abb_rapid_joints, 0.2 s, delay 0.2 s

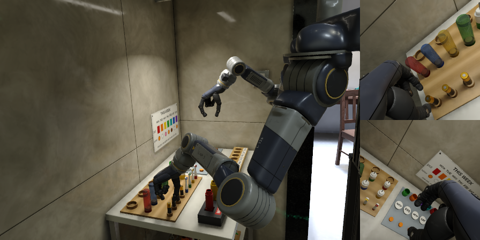R joints 69 66 -67 122 54 -92 38, 444 -261 303, 0 0 -100, 100 -1 0, 39, tips 15 20 124, 24 73 125, 6 74 126, -10 41 66, -21 39 60. L joints 43 42 -90 94 13 -69 54, 511 107 80, 0 0 -100, -100 1 0, 16, tips 15 -25 124, 15 -69 126, 6 -43 74, -10 -40 66, -21 -39 60. Torso joints 683. Base. Camera 154 843 545, 36 -90 -23, -93 -36 -6
T_ROB_R: MoveAbsJ [69.0,65.9,-67.4,121.9,53.7,-92.4,37.8], vmax, fine, tool0;
T_ROB_R: g_MoveTo 38.5;
T_ROB_R: Set_thumb [14.8,20.0,124.4];
T_ROB_R: Set_index [24.0,73.1,125.2];
T_ROB_R: Set_middle [6.0,73.9,125.9];
T_ROB_R: Set_ring [-9.7,40.6,65.9];
T_ROB_R: Set_little [-21.5,39.4,59.5];
T_ROB_L: MoveAbsJ [43.0,41.5,-90.1,93.7,12.5,-69.1,54.1], vmax, fine, tool0;
T_ROB_L: g_MoveTo 15.7;
T_ROB_L: Set_thumb [15.2,-25.4,124.2];
T_ROB_L: Set_index [15.0,-68.7,125.8];
T_ROB_L: Set_middle [6.0,-43.3,73.9];
T_ROB_L: Set_ring [-10.2,-40.1,65.9];
T_ROB_L: Set_little [-21.5,-39.3,59.8];
Set_torso [682.9];
Set_base [0.0,0.0,0.0];

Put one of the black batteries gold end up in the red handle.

T_ROB_R: Set_thumb [14.9,20.1,124.4];
T_ROB_R: Set_index [23.9,72.5,125.2];
T_ROB_R: Set_middle [6.0,73.9,125.8];
T_ROB_R: Set_ring [-9.7,40.2,65.4];
T_ROB_R: Set_little [-21.3,39.4,59.6];
T_ROB_L: MoveAbsJ [43.3,40.5,-90.8,92.5,11.4,-67.7,54.2], vmax, fine, tool0;
T_ROB_L: g_MoveTo 9.3;
T_ROB_L: Set_thumb [15.2,-29.4,124.2];
T_ROB_L: Set_index [15.0,-62.7,125.8];
T_ROB_L: Set_middle [5.8,-43.6,73.3];
T_ROB_L: Set_ring [-10.2,-40.0,65.8];
T_ROB_L: Set_little [-21.0,-39.4,59.2];
Set_base [-0.2,0.2,0.0];
